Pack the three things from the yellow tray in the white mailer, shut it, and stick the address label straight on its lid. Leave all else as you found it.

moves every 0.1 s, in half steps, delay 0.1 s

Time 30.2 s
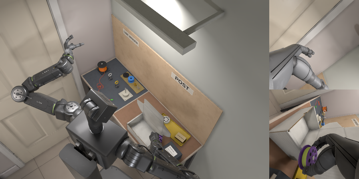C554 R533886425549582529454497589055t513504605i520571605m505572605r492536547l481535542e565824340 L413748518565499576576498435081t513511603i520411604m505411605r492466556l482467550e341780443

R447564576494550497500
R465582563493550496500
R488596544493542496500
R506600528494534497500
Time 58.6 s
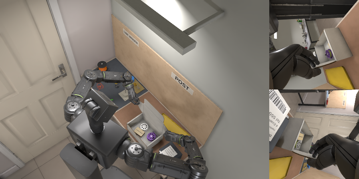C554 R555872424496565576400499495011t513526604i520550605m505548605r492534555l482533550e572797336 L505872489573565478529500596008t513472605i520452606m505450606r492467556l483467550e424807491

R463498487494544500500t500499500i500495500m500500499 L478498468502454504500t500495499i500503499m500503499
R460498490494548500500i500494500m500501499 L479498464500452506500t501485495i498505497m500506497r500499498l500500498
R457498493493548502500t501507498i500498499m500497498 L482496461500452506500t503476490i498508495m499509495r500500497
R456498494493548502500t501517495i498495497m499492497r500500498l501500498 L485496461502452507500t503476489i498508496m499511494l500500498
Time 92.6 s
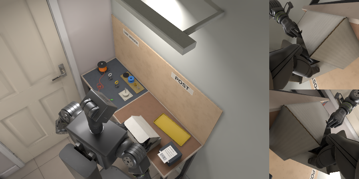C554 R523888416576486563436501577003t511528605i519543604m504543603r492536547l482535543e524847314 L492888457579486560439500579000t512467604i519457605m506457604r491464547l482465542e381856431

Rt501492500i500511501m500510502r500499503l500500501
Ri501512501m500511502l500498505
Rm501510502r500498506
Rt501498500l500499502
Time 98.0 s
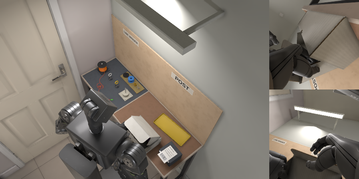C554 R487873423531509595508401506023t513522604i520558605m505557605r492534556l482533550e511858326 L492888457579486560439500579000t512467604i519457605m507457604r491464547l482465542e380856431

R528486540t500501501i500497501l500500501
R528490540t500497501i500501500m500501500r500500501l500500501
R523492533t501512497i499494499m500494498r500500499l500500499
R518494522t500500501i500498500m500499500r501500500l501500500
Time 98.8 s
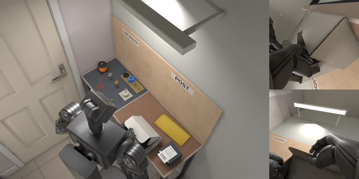C554 R492871431531509595509401507010t513530604i519552605m505552605r492534554l482533549e513859330 L492888457579486560439500579000t512467604i519457605m507457604r491464547l482465542e381856431

Rt500505500i500494500m500494500
Rt500505500i500493500m500495500
Rt500505500i500494500m500495500
Rt500505500i500494500m500500499
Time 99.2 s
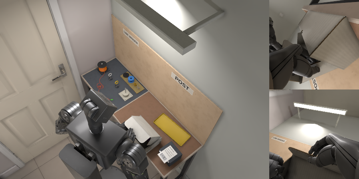C554 R492871431531509595509401507003t513532605i520546606m505547606r492534555l482533550e513859330 L492888457579486560439500579000t512467604i519457605m507457604r491464547l482465542e381856431

Rt501507497i499496498m500496498
Rt502520490i497491495m499490494r500500498l500500498
Rt503525487i496489494m499487494l501500498
Rt503524488m499489494r500500497 Li499509496m497511494
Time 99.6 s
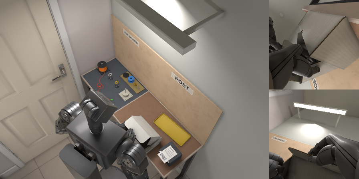C554 R492871431531509595509401507000t512533604i520543606m506546605r492534554l482533549e513859330 L492888457579486560439500579000t512467604i519457605m507457604r491464547l482465542e381856431

Rt504524489i497488495m498488495l501501498
R500506500501500499500r500500498
R500510500504500496500m499488494r500500498l500500498 Li498507496
R504518501507500493500t506527486i499486493m502485492r500500498l500500498
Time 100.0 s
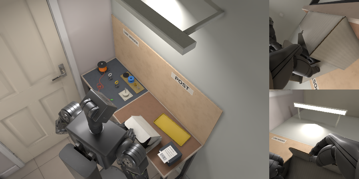C554 R492871431531509595508401507000t511534604i517544605m502546606r492534552l483533547e513859330 L492888457579486560439500579000t513467604i520457605m507457604r491464547l482465542e381856431

R506520503507500490500t507530484i499484492m501484491r500500498
R503516503505500491500t505528485i498486493m498486492r500500498l500500498
Rt505530483i495488494m498485491r500500498
Rt507533481i496486493m499483490r500501498l500501498
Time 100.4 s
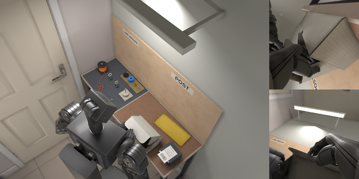C554 R493873431531504595504400503000t511534604i520542605m505546605r492534550l482533545e513860332 L492888457579486560439500579000t513467604i520457604m507457604r491464547l482465542e381856431

Ri497485492m499482489
hold
R501502501r499501499l500501499
Lt502484494i498506498m497509495
Lt501494498i499502499m499503498
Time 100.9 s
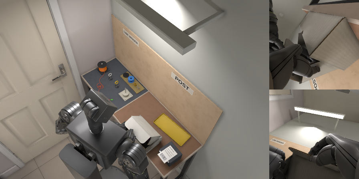C554 R493874431531502595503400502000t512534604i519543605m506546605r492535547l482535543e513860333 L492888457578486560439500579000t513467604i520457604m507457604r491464547l482465542e381856431

Lt500501500i500499500m501500500
Lt500501500m502499500
Lt500501500i500498500m501498500
Lt500502500i500497500m501497500
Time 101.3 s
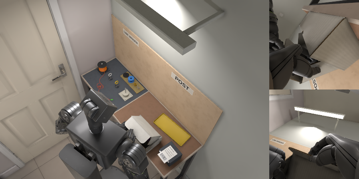C554 R493874431531502595503400502000t512534604i519543605m506546605r491535547l482535543e513860333 L492888457579486560439500579002t513470605i520455605m507455605r491464547l482465542e381856431

Lt500505500i501494500m501493500r500501501l500500501
Lt500511499i501489500m500488500r500500503
Lt500508500i500491501r500502505l500501503
Li499494501m498494501r500501503l501502505
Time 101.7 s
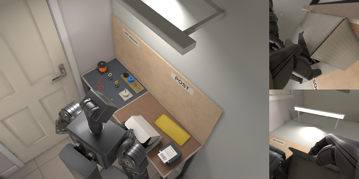C554 R493874431531503595503400502000t512534604i519543605m506546605r491535547l482535543e513860333 L492888457579486560439500579017t513477604i521447605m508446604r491464549l481465543e381856431

Li499497501r500502503
Lr500501503l500500503
Li500499500m499500500l500500501
Ll500500501
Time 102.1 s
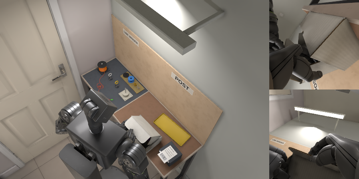C554 R493874431531503595503400502000t512534604i519543605m506546605r491535547l482535543e513860333 L492888457579486560439500579024t513480605i520442606m506442605r491467554l482467548e381856431

L496500496r500500501l500500501
L477500484r500500501
L457500470499500501500t500502500i500497500m500497500
L431494459493496507500t500508500i500492500m500492500l501500501
L417484460483494515500t500513500i500487500m500487500
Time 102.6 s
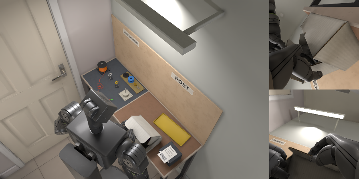C554 R493874431531503595503400502000t512534604i519543605m506546605r491535547l482535543e513860333 L489889455579487560439500579025t513480605i520442605m505442605r491467555l482467549e378855430

Rt507533480i496486493m498481489r500501500 L409468485472488526500t500517500i500484500m500484500
L416452519463486533500t500518500i500483500m500482500
L443438557457482539500t500517499i500486500m500483500
Rt508533480i494488494 L479430583454480542500m500489500
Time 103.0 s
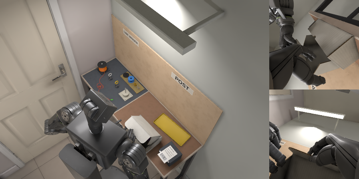C554 R493874431531502595503400502000t512534604i522542605m505546605r491536547l482535543e513860333 L476885452576503565435502576061t513497605i520424606m505424606r491467555l482467550e364847427

L522428596454480542500i500495499
L556428598452480542500e537472641
L583432587452484542500e576484652
L601440571450490544500e607494649
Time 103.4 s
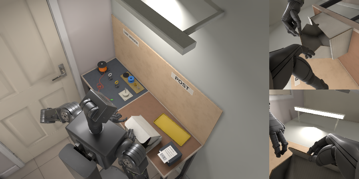C554 R493874431531502595503400502000t512534604i523542605m505546605r491536547l482535543e513860333 L476876466565536567427504568081t513508604i520414605m506413606r491467555l482467550e361838443

L611454543449498545500
L618468516449506545500
L620482482450514544500
L618494458452520542500
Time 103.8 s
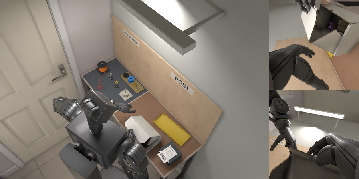C554 R493874431531502595503400502000t512534604i523542605m505546605r491536547l482535543e513860333 L494869474548570553423505564081t513508604i520414605m506413606r491467555l482467550e385839467

L612506438451524539500
L604514428451526539500
L593520423451528539500
L579526423453528538500
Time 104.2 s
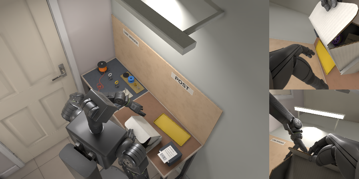C554 R493874431531502595503400502000t512534604i523542605m505546605r491536547l482535543e513860333 L509871466537588531429506570081t513508604i520414605m505413606r491467555l482467550e404841473

Rt508533479i493487493 L556530426458526532500
L531534433465522525500
L506534448478516515500
L488530461
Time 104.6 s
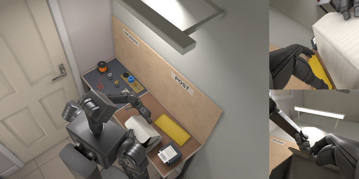C554 R493874431531502595503400502000t513534604i521543605m505546605r491536547l482535543e513860333 L519876453521598502439511578081t513508604i520414605m505413606r491467555l482467550e425842472

L485520475
hold
L496504496
hold
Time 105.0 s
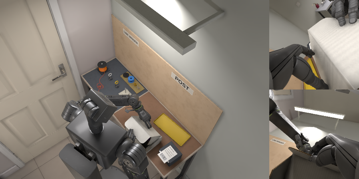C554 R493874431531502595502400502000t512534604i521543605m505546605r491536547l482535543e513860333 L517880449519598499441513580081t513508604i519414605m505413606r491467555l482467550e424843470

hold
R504506501500496500500 L499502499503500500500
R506512503501494499500 Lt500499500
R509520505501492499500 L499502499i502500501
R512526508t507526486i496489495m499485491 L499502499501500499500
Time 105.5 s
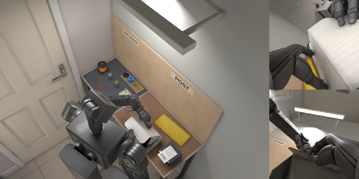C554 R493874431530502595502400501000t513534604i521543605m505547605r491536547l482535543e513860334 L517880449520598499441512580081t513508604i519413605m505413606r491467555l482467550e424843470

R510524507t502510497i498496499m500494498
R507518507497500503500t501500500i500501500m500499500 L499502499i502501500
R506512506496502504500t500499500i500501500m500499501
R502510504494502506500t501500499i500502499m499500500 Li503500500
